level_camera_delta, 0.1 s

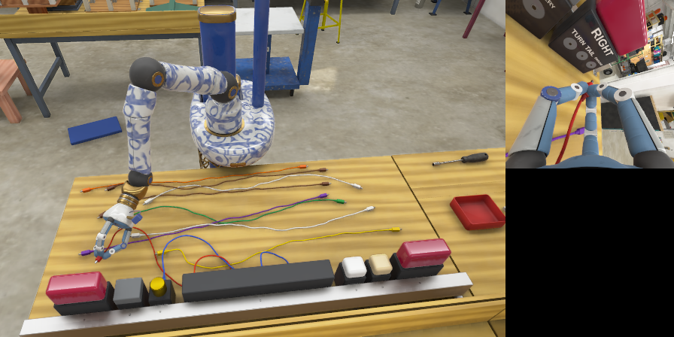R -414 880 509, -30 31 -90, -87 -47 13, 3, tips 0 -11 146, 3 2 142, -10 9 146. Base. Camera 962, 2 72 70, 100 -2 0

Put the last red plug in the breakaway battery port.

R536501497505481499497t500511494i494496496m513487491 B500500500
